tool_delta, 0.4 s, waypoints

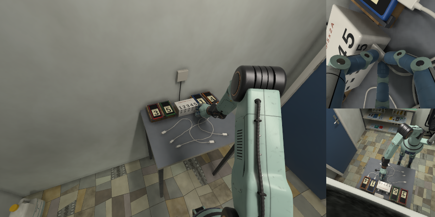R 254 663 653, -24 70 67, 23 71 -67, 8, tips 0 -12 146, 8 10 146, -8 9 146. Base. Camera 713, 0 70 72, 100 0 0

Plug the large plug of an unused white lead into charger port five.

R500504496501500500510t500496500i511495501m490496501 B500500500
